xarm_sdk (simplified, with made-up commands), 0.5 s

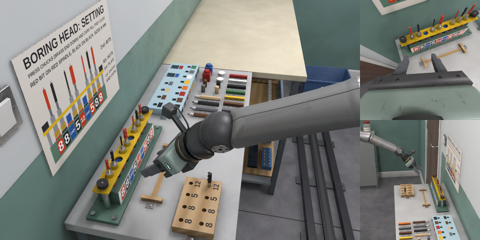R 715 164 992, 69 -22 -69, -30 -96 1, 60. Base. Camera 526 683 1515, 19 -79 -59, -97 -22 -2
arm.set_servo_cartesian([714.8, 164.4, 991.9, 179.5, -46.1, -16.9])
arm.set_gripper_position(463)
base.move(0.0, 0.0, 0.0)

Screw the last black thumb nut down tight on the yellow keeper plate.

finish()
